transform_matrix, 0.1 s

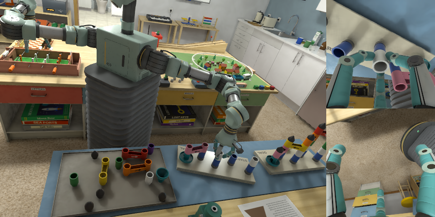R 163 -591 247, 0 0 -100, 0 100 0, 142, tips 0 -82 147, 71 41 147, -71 41 147. L 111 654 101, 0 2 -100, 99 -15 0, 24, tips 0 19 145, 18 -11 144, -18 -11 145. Base. Camera 906 669 777, -76 -33 -55, -50 85 17
right matrix: -1.000 0.000 -0.001 0.163 0.000 1.000 0.003 -0.591 0.001 0.003 -1.000 0.247; gripper: 0.142; thumb: 0.000 -0.082 0.147; index: 0.071 0.041 0.147; middle: -0.071 0.041 0.147
left matrix: 0.147 0.989 0.003 0.111 0.989 -0.147 0.017 0.654 0.017 0.001 -1.000 0.101; gripper: 0.024; thumb: 0.000 0.019 0.145; index: 0.018 -0.011 0.144; middle: -0.018 -0.011 0.145
base: 0.000 0.000 0.000

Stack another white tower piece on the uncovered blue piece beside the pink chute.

right matrix: -1.000 0.000 -0.002 0.164 0.000 1.000 0.001 -0.589 0.002 0.001 -1.000 0.247
left matrix: 0.147 0.989 0.000 0.111 0.989 -0.147 0.005 0.654 0.005 -0.001 -1.000 0.086; gripper: 0.010; thumb: 0.000 0.000 0.136; index: -0.007 0.004 0.130; middle: 0.007 0.004 0.129
